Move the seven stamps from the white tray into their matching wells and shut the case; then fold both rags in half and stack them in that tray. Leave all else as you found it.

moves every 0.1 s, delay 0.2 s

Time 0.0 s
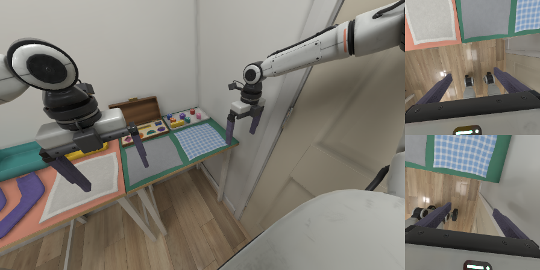C540 R543601364500600500586500552128e587500313 L445583305500600500586500551128e396525248 E469539

hold
B500500506
B500500521
R499500500 B500500539
R498500500 L498500499 B500500551
R498500500 B500500555
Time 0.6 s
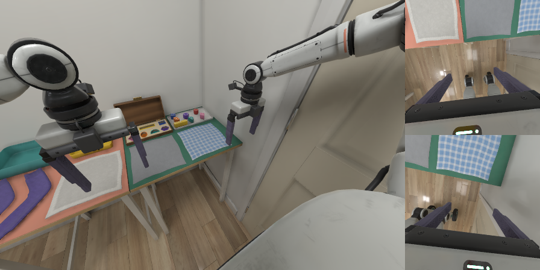C540 R542602364500600500586500552128e588501312 L445583305500600500586500551128e397525250 E469539

B500500549
B500500535
R501500500 B500500516
R503500500 L502500501
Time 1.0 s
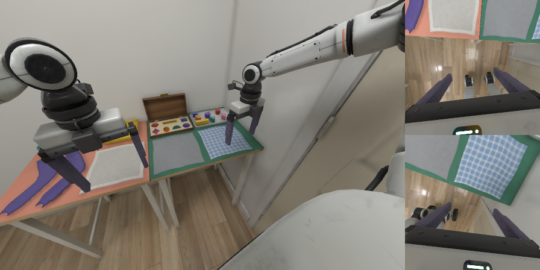C540 R542602364500600500586500552128e586500313 L445583305500600500586500551128e396525248 E469539

hold
hold
hold
hold
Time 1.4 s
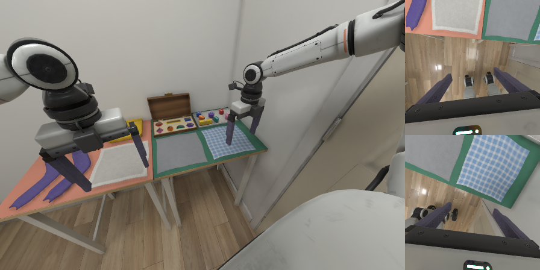C540 R543602364500600500586500551128e587501313 L445583305500600500586500551128e396525248 E469539

L500500500
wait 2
R494498495500502500460 L494501495500505500460
R486496490500505500460e498498500 L487502489500512500460
R474493482500509500460e495497500 L476504480500521500460
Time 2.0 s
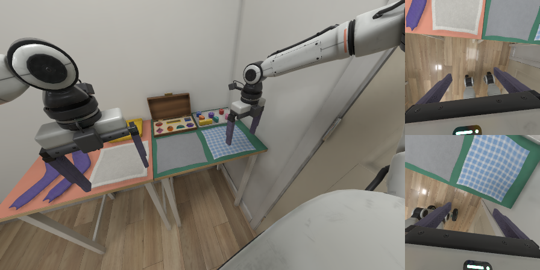C540 R543602364500600500586500552128e587501313 L445583305500600500586500551128e396525248 E469539

R465492474500513500460e493498502 L467506473500528500500
R459491470500515500460e492501505 L461506469500533500500
R458492469500516500472e489503508 L460506467499535500460
R457495469500516500500e485505510 L460507467499536500460
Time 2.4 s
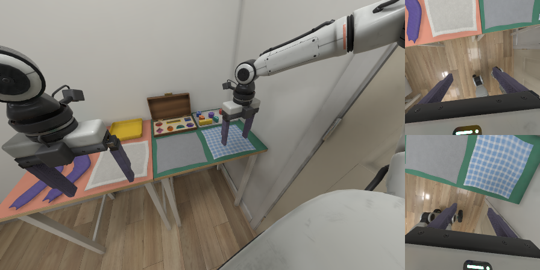C540 R530598355500600500593500537088e584499314 L433585295500600501598500517100e385529234 E469539

R457498469499516501500e482507512 L460507467499536500473
R457499469499517501500e479508513 L460507467500536501500
R457500469500517501500e474507513 L460507467500536501500
R457500469500516501500e470505512 L460506467499536501500
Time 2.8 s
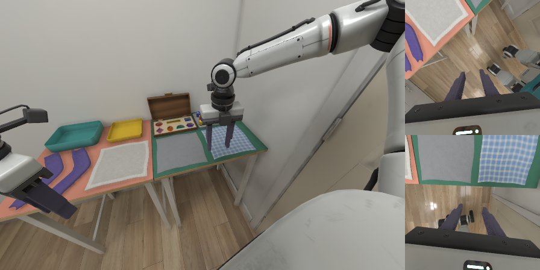C540 R511596341501600500599499514060e575501319 L415588281501600500593499464044e376534215 E469539

R459500470499515501500e467503509 L461506468499534500500
R467500476499513501500e472504506 L468505474500528500500
R476500483500509501500e482512508 L477504481500521501500
R487500491500505501500e493513508 L488502490499512501500
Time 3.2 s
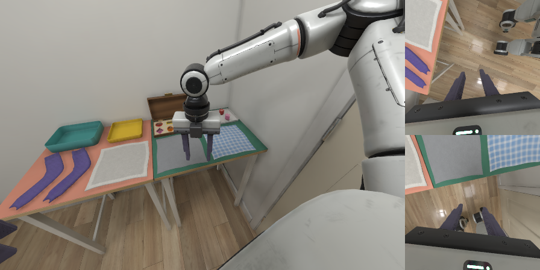C540 R493597328501600500600499491060e562503323 L398591267501600500564500423044e373538196 E469539

R496501497e498507504
hold
R500500500 L500500500500500500500
hold
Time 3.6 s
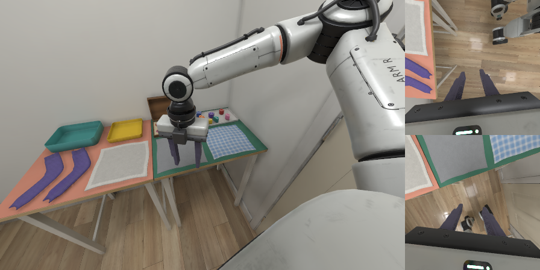C540 R488597325500600500599500484060e560506325 L394592263500600500551500414044e373539192 E469539

hold
hold
R500505500e499506500 L500505500e500505500
R500513500e499514500 L500513500e500513500
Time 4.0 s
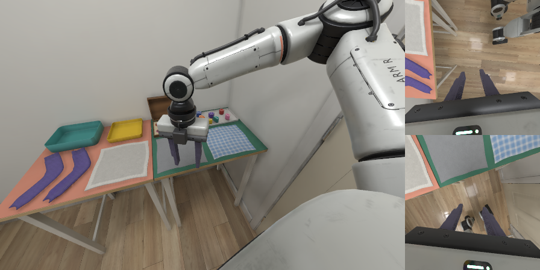C540 R488597325500600500599500484060e560506325 L393591263500600500551500414044e373539192 E469539

R500520500e499520500 L500520500e500520500
R500523500e499522500 L500523501e500522500
R500522500e499522500 L500522500e500522500
R500517500e500519500 L500517500e500518500
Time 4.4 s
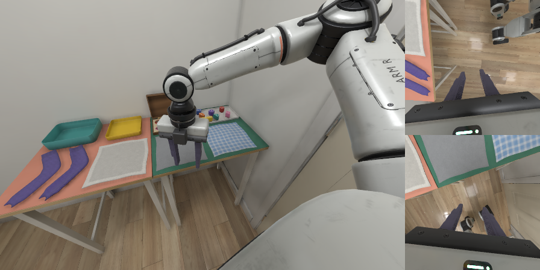C540 R488597325500600500599500484060e560505325 L393592263500600500551500414044e373538192 E469539

R500508500e500510500 L500508500e500510500
hold
hold
hold
